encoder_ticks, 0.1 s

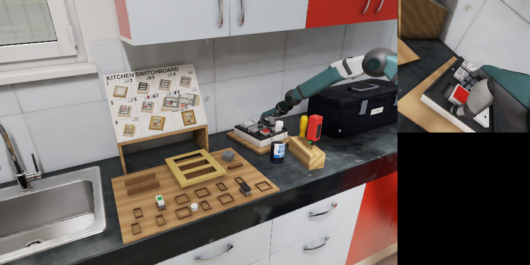R joints 76 63 65 13 10, 265 -719 76, 11 -2 -99, 11 -99 4, 52, tips 15 13 124, 21 82 126, 5 78 125. Torso joints 698. Base. Camera 1047 265 652, -35 -84 -42, -91 41 -6
2909,2764,2783,2197,2160,52,15,13,124,21,82,126,5,78,125,698,0,0,2048

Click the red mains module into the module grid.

2908,2769,2778,2197,2160,60,15,9,124,21,82,125,4,88,126,698,0,0,2048
